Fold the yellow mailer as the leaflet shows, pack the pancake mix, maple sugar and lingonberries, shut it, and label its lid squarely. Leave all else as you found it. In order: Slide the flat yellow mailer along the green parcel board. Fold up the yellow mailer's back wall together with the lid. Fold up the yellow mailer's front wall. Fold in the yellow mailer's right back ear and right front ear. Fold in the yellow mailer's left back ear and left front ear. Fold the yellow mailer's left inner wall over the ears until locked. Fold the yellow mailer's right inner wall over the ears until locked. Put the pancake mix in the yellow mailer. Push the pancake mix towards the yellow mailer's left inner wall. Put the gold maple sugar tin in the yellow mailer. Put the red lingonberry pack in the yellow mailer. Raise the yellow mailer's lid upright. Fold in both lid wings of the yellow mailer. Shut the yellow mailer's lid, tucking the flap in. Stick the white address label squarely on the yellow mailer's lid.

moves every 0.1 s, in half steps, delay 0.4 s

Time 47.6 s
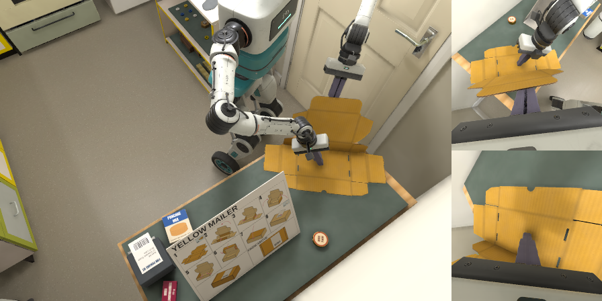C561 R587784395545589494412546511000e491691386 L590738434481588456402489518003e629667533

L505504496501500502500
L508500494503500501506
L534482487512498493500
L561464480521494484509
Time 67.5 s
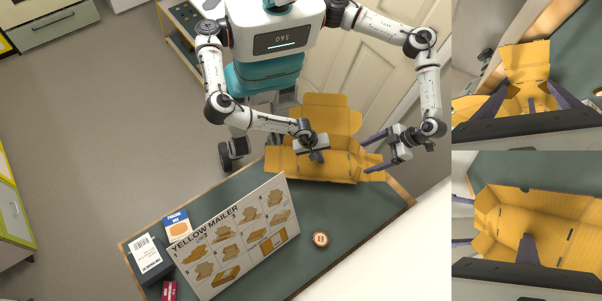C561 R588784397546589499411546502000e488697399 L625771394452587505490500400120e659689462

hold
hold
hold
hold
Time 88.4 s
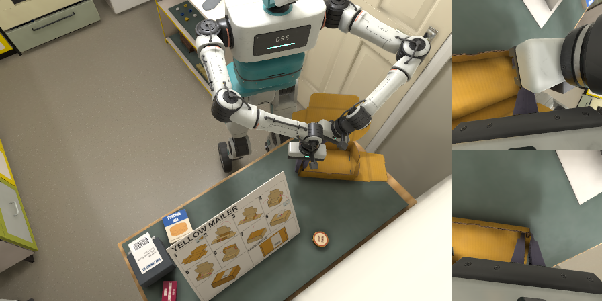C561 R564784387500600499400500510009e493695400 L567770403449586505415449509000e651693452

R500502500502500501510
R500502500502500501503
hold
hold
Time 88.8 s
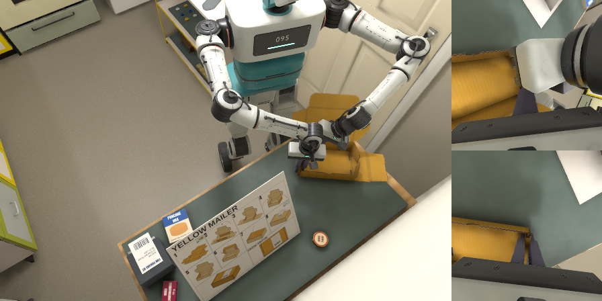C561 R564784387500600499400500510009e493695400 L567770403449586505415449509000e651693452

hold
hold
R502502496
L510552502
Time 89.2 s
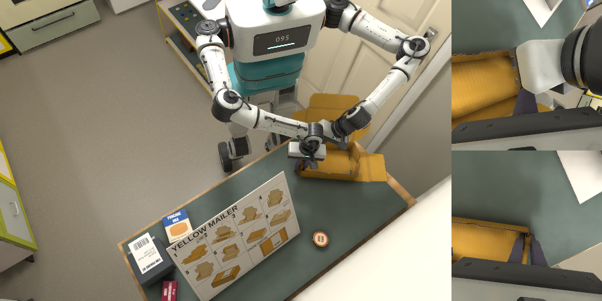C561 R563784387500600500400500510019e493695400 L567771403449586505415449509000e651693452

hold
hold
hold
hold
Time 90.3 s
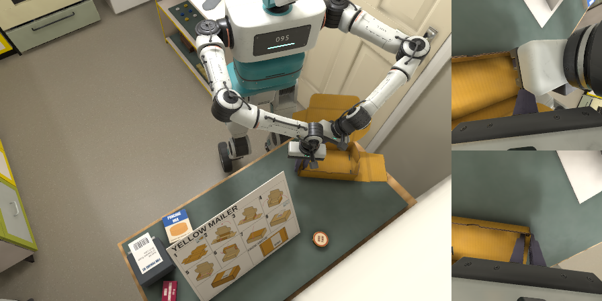C561 R564784387500600500400500510012e493695400 L567771403449586505414449509000e651693452

hold
R501502498500500500500
R500498500500500500496 L504490500
R500502500 L521452498
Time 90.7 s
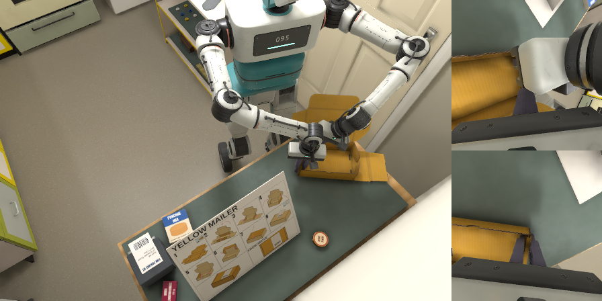C561 R564784387500600500400500510012e493695400 L567771403449586505414449508000e651693452

R500508500500500500500 L542418491499494497513
L565426479502470492500
L584454466504444486529
L597478457505428485500
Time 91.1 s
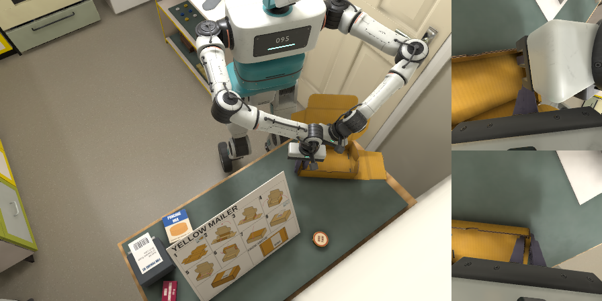C561 R563784386500600500400500510012e493695400 L568776403453588505412453509000e650694451

L602488457508420484540e516462532
L603502468519420487500e507470519
L600512480529422494516
L600518489534424498500
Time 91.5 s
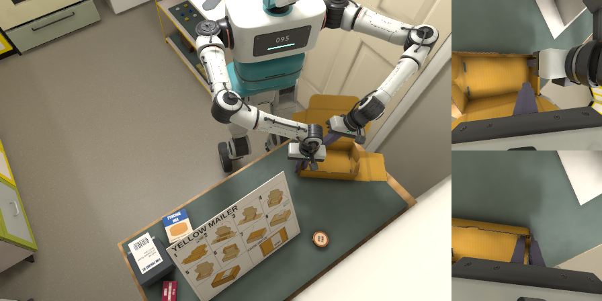C561 R564784386500600500400500509010e493695400 L582762399458591496410458488000e656685459

L598520493535426501511
L597522494537428502500
L590524496535432501503
L559542496526450501500
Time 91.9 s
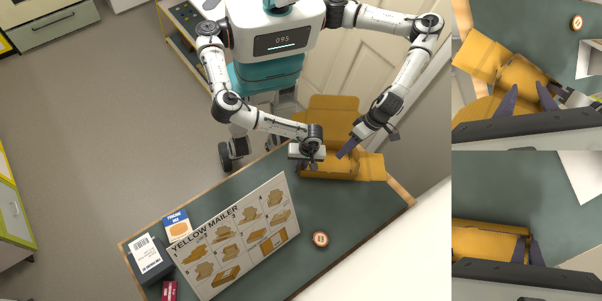C561 R564784386500600500400500509009e493695400 L604761392472595488431471434052e658679464

L525560498513472500500
L493556501504488500500
L471540502
L456524504e490498484
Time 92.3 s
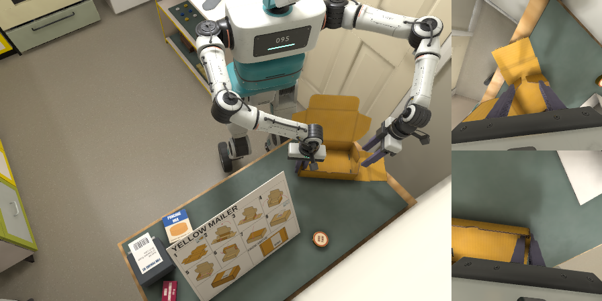C561 R564784386500600500400500509009e493695400 L625766391474597500478494403066e658681462

L452512504501502498514e490494489
L453506502e491494491
L456506504500500500534
L465504504
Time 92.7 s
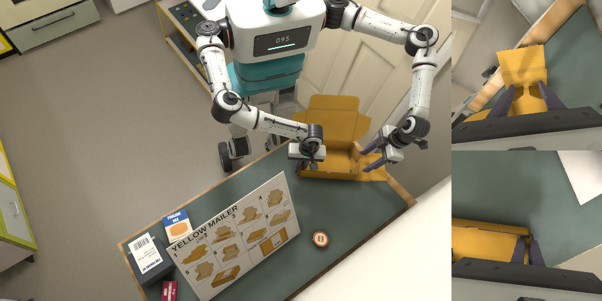C561 R564784386500600500400500509009e493695400 L625777391474596502491500400066e656686459

L475504502
L488502503
L496502500499502502490
L517498497499500502474
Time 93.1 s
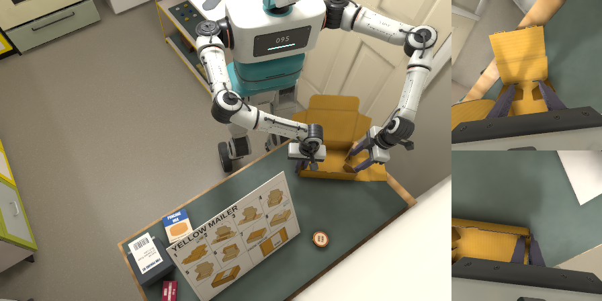C561 R564784386500600500400500509009e493695400 L616779392475597503491500400070e654685456

L539496496
L558496494501500498473
L568498492502500492510
L579502490502500481521
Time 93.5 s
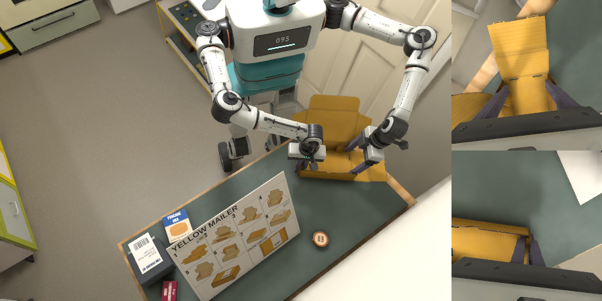C561 R563784386500600500400500510009e493695400 L612779392475597502490500400099e653685455

L592508487502502472540
L597510485504502469540
L590508487503500470540
L554506492502500481540
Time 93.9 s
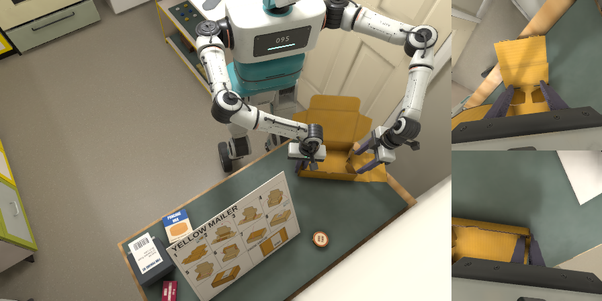C561 R564784386500600500400500510009e493695400 L623778391476597503491501400072e655685457

L519502498502500492520
hold
hold
hold
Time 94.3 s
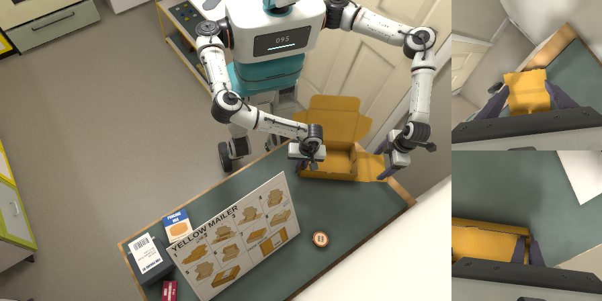C561 R564784386500600500400500510009e493695400 L643780388497600505490505401108e652685454

hold
hold
hold
L499500502
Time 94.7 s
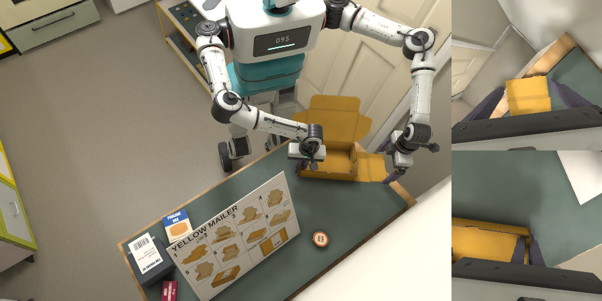C561 R564784386500600500400500510009e493695400 L646780388501600506491506401128e652685453

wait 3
L502510501
L502520501500498500500
L502524501
L500522500e503516503
L502514505e507514508
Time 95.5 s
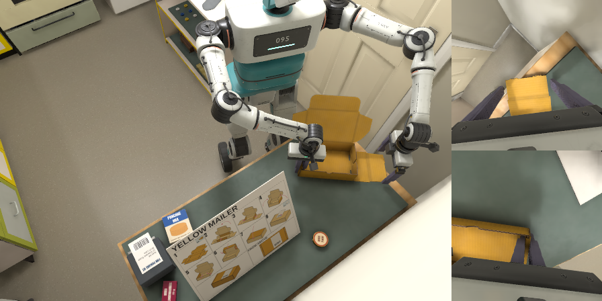C561 R564784386500600500400500510009e493695400 L646780388501600506491506401128e652684454

L503506512
L503508512496500500500
L501512507491500500493
L502510501493500501500
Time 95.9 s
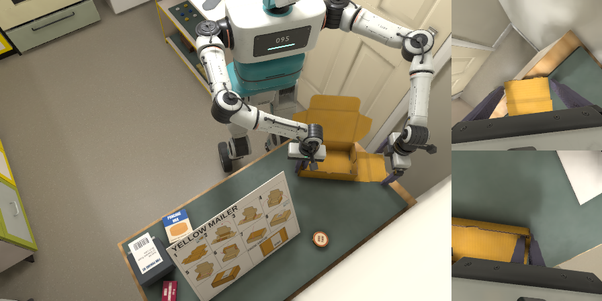C561 R564784386500600500400500510009e493695400 L646784388500600506491506401128e652687453

L501506498
R500506500
L501504498
hold
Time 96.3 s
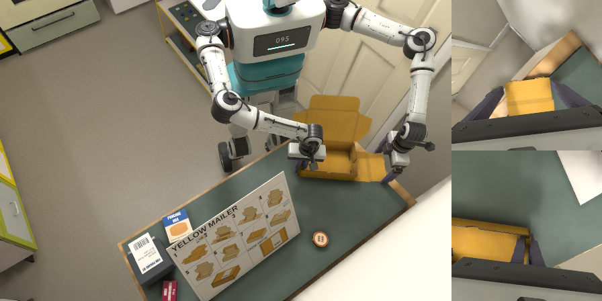C561 R564784386500600500400500510009e493695400 L646785390500600500491500400128e655687457

L501502498
L498492499
L498480499
L496468500
L491462500
L484456501
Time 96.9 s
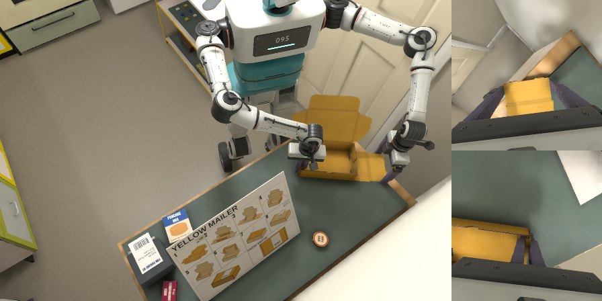C561 R564784386500600500400500510009e493695400 L646786389500600499491499400123e656688458

L475450502
L462444502
L450444503
L440450505
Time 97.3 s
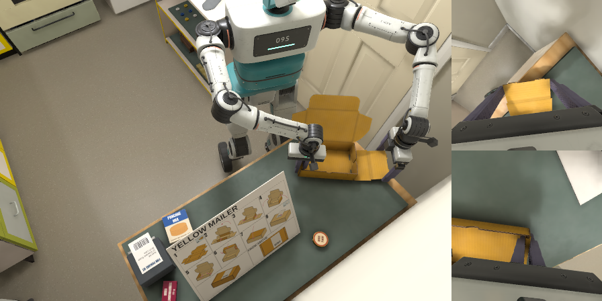C561 R564784386500600500400500510009e493695400 L645778389500600499491499400124e656685459

L434458505
L429468505
L437478504e483478485
L471490502
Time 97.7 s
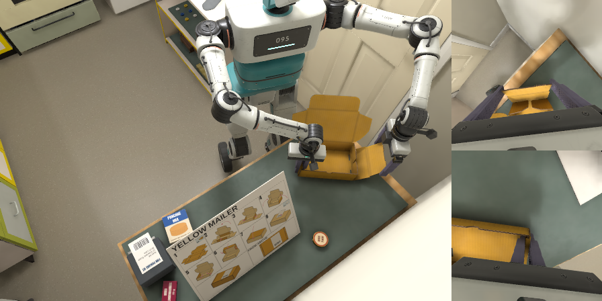C561 R564784386500600500400500510009e493695400 L637766390501600499491499400124e656679460

L507496499502500501504
L525492494
L526480492
L528464487499510502494
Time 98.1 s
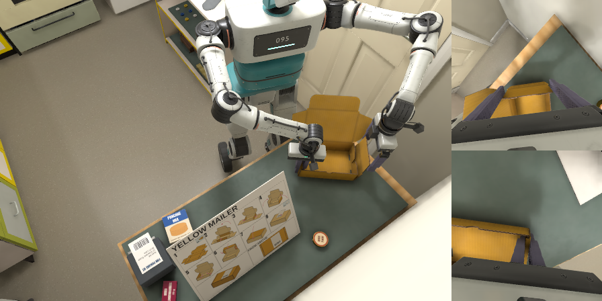C561 R564784386500600500400500510009e493695400 L624760391501600499491499400123e653673458

L533458482500524500467
L536478479500552500500
L539504478500582500460
L543518478500596500460
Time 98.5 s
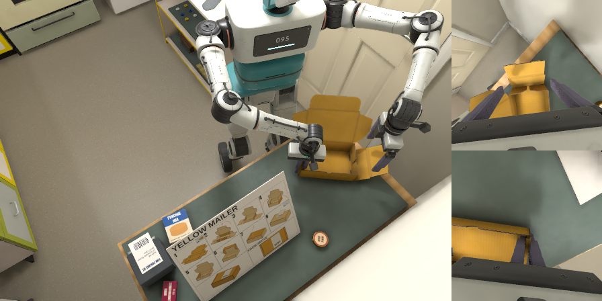C561 R564784386500600500400500510009e493695400 L629757390500600500490500400128e653673459

L543518478500598500460
L541518477498598499468
L543518478498598499461e494516489
L543518478500598500500
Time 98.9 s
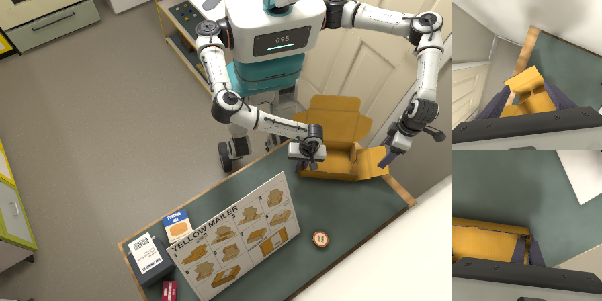C561 R564784386500600500400500510009e493695400 L637753386500600500446500416081e653674458

L540516481500592500500
L523510489498558499500
L509502495498520499500
L501500498
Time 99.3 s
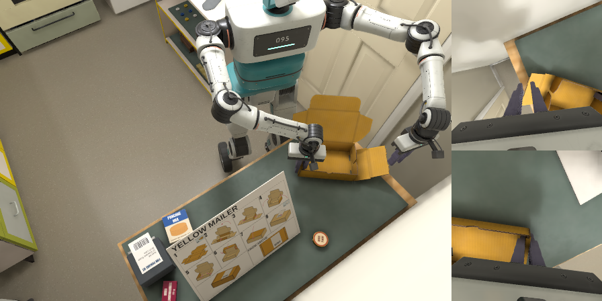C561 R564784386500600500400500510009e493695400 L646757381500600500404500474014e652679455

hold
L501508498
L511536496500502500500
L515562496500504500500
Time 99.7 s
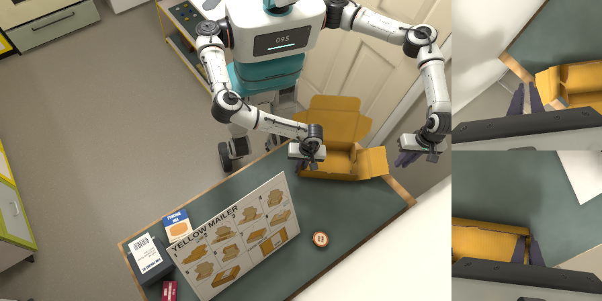C561 R564784386500600500400500510009e493695400 L651759379500600500400500508014e651682453

L503560497
L485538500500502500509
L471500502
L463468503500500500522
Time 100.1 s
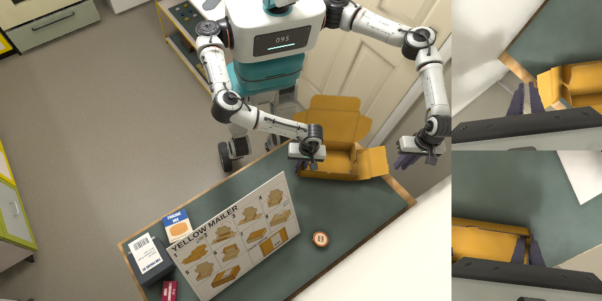C561 R564784386500600500400500510009e493695400 L652764378500600500400500509014e651683453

L457454502
L445460505500500500514
L442462506
L442468506
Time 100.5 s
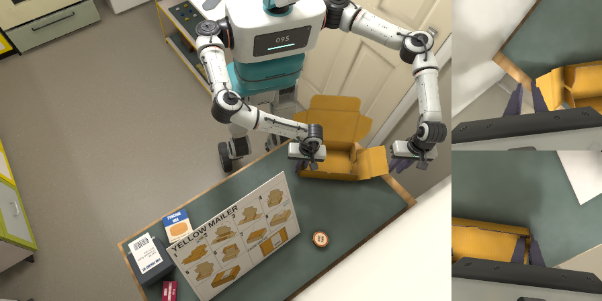C561 R564784386500600500400500510009e493695400 L649768379501600500401501510031e650687452

L440482505e490480493
L440494505
L445502505
L450506503
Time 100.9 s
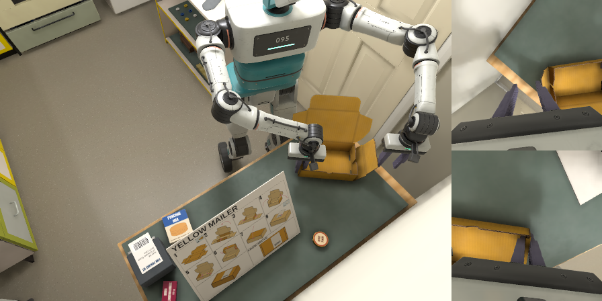C561 R564784386500600500400500510009e493695400 L637759380501600500401501510049e651681453

L454514503
L459524503502500501503
L463534503501500498500
L468544503501500494505
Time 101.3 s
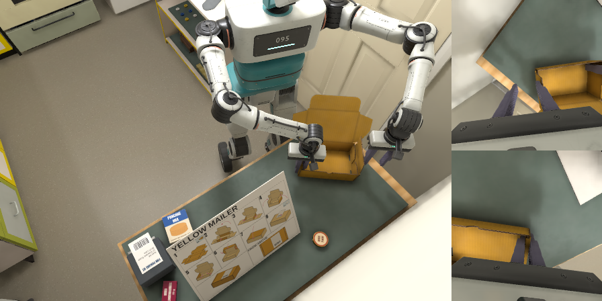C561 R564784386500600500400500510009e493695400 L625758381501600500401501510049e649678452

L477552502499500488500
L484556501499500484500
L493556501498500481500
L498554499498500481494
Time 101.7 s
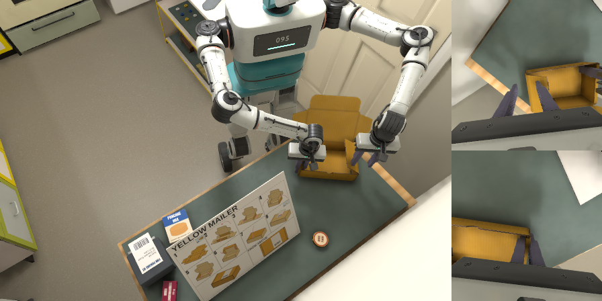C561 R564784386500600500400500510009e493695400 L616763382502600500401502510049e646679449

L504550500499500484500
L509544500501500489500
L509526500
hold
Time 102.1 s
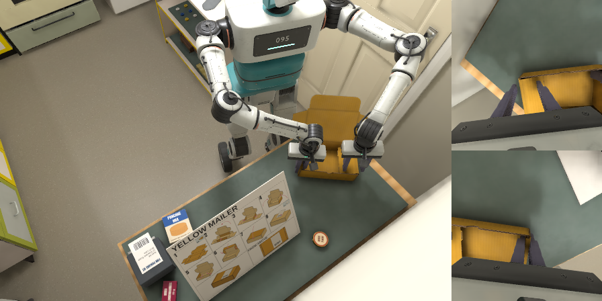C561 R564784386500600500400500510009e493695400 L613774382514599498402514510054e641682444

L503502499
Le496494498
hold
hold
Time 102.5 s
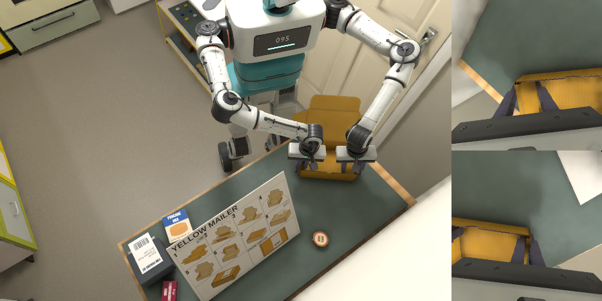C561 R564784386500600500400500510009e493695400 L614782382520598498403520510048e638686441

L508504497498500499486
L514508498500500500480
L512506499500500504500
L505502498500500509473
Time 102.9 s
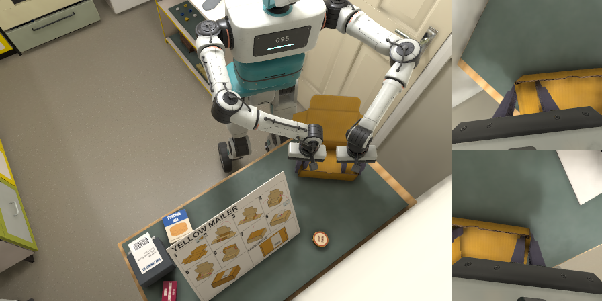C561 R564784386500600500400500510009e493695400 L614782382520598498403520510048e637685441

L505500498501500512500
L508500497501500512490
L500502500501500512493
L500502500501500512490
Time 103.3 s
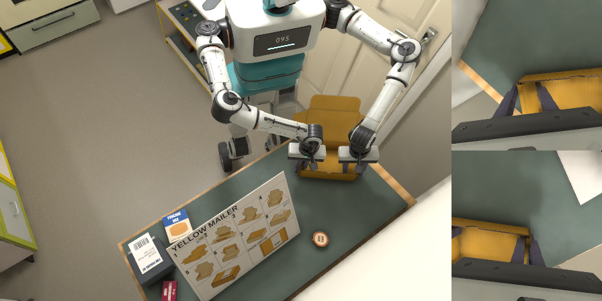C561 R564784386500600500400500510009e493695400 L615782382517598498402518510040e639685442

L503504499500500513488
R497506501 L503504499500500513500
L501504498500500509500
L500502500501500503497
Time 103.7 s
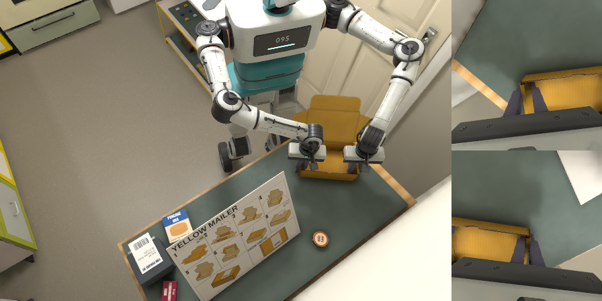C561 R564784386500600500400500510009e493695400 L616782382508600499401508510024e642687444

hold
L503500499501500498495
hold
hold
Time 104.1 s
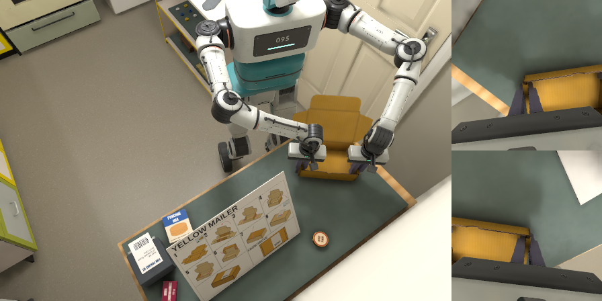C561 R564784386500600500400500510009e493695400 L616783382499600500401499510009e645689446

R497504501500500500506 L500502500500500500510
R497502501500500500517
R497498501 L500504500
R497490501 L500504500500498500515
R500456500
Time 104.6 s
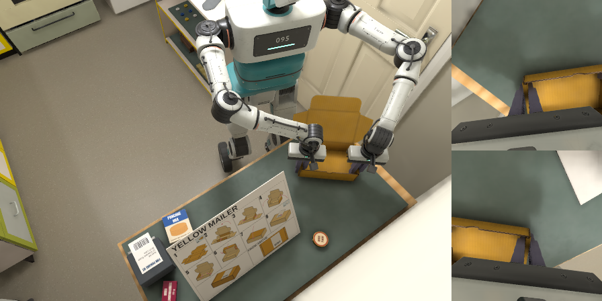C561 R564784386500600500401500510009e493695400 L616783382500600500401500511009e645689446

R500420500 L500498500
R500402500e491444500 L499488502
R492408503500504500508 L500472500
R449446514500528500500 L500456500
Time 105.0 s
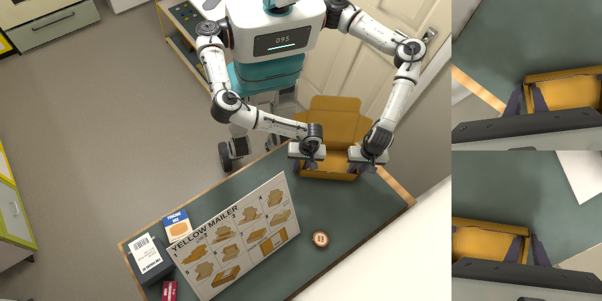C561 R563783386500600500401500510026e492695400 L616783382500600500400500510024e645689446

R401486524498556499508 L498446499500500500503
R378506521497568497500e380478502 L497444501
R379508510497570497508 L500444500
R383510486499570497500 L505448503
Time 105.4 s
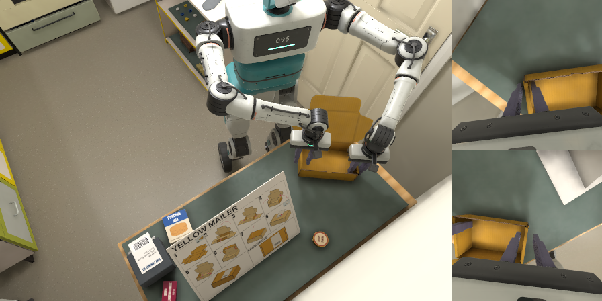C561 R562763387501600499401501514034e489684399 L617779382500600500400500510024e645688447

R385512462500568496508 L508454506
R385512449500568496500 L524470515
R385510444500570496508e410506538 L544488525
R387510443499570497500e420504540 L554498531
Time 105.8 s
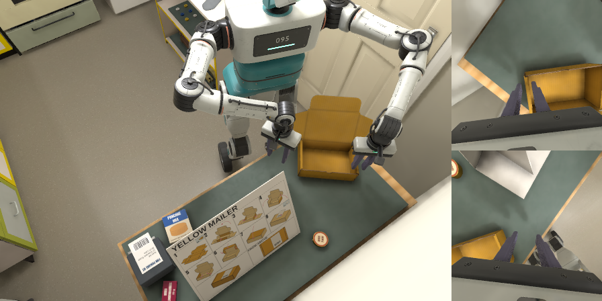C561 R536763390502600496420504560050e465679400 L616767382500600500400500510027e646682448

R388510442497568497508e428512542 L554500531
R386512443498568495500e433514544 L551498532
R386510441499568493508e442512544 L551498532e525492536
R388508442499568493500e451512539 L552498531e523492537
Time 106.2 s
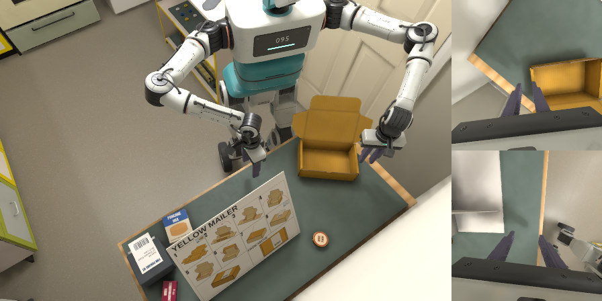C561 R511765379504600494462507592066e442681407 L623761386500600500400500510027e651679453

R388510442499566493508e460512534 L552498531e524504538
R392510439499566493500e471512529 L553498533e524506538
R396508434499568493508e483508517 L550498530
R406506421500568491500 L529500518
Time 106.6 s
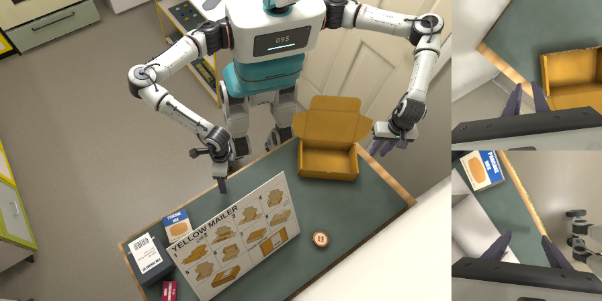C561 R486767366505599491513509599082e427684417 L635761393500600499400500510027e657678462

R416506410498568490508 L509500504
R427508405498564490500
R438514410500558491500
R462530434498538495500 L500500500
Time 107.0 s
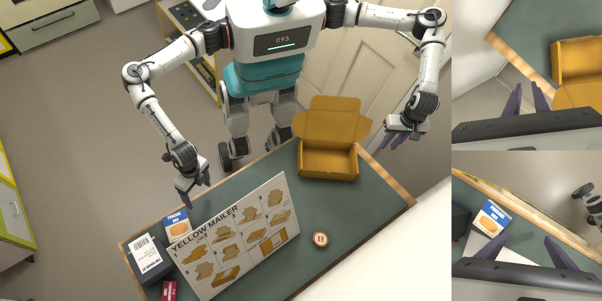C561 R463770352506599488561506579098e420687423 L646761400500600500400500510027e663679471

R485546462498518499500
R498534481
hold
R503502499497500501500
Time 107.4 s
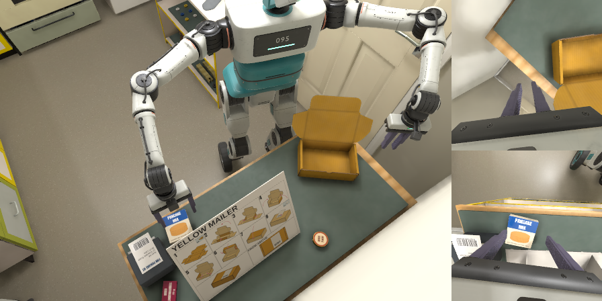C561 R447772333507599485590500543106e427690416 L646761400500600500400500510027e663679472

hold
R500500500500500500500
hold
hold
